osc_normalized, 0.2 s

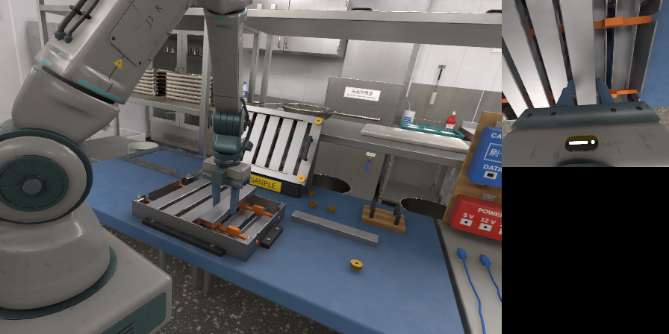R 450 10 884, 6 1 -100, 16 -99 0, 40. Base. Camera -63 -400 1221, 79 53 -32, 58 -81 11

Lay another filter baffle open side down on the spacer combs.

[-0.025, -0.003, -0.024, 0.000, 0.000, 0.000, 0.99, 0.000, 0.000, 0.000]
